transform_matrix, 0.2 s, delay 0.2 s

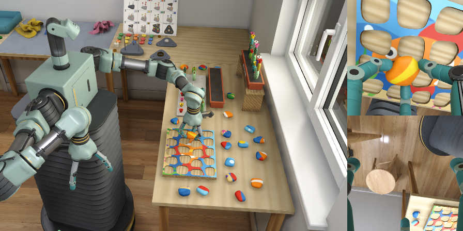R 279 -359 262, 0 0 -100, 17 99 0, 142, tips 0 -82 147, 71 41 147, -71 41 147. L 575 134 71, 1 1 -100, 82 -57 0, 45, tips 0 31 146, 26 -15 146, -27 -15 146. Base. Camera 756 -1082 1181, -17 76 -63, 97 24 2
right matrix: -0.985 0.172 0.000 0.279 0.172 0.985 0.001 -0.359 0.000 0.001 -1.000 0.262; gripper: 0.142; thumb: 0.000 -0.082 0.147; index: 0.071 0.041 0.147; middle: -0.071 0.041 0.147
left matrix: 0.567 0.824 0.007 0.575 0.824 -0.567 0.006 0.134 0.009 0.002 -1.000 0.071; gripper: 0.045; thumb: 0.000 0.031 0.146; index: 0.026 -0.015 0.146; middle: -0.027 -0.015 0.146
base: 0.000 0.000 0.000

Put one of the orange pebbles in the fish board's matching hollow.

right matrix: -0.985 0.172 0.001 0.279 0.172 0.985 0.001 -0.359 -0.001 0.001 -1.000 0.262
left matrix: 0.290 0.957 0.000 0.551 0.957 -0.290 0.005 0.072 0.005 -0.002 -1.000 0.061; gripper: 0.030; thumb: 0.000 0.021 0.143; index: 0.013 -0.008 0.141; middle: -0.013 -0.008 0.141
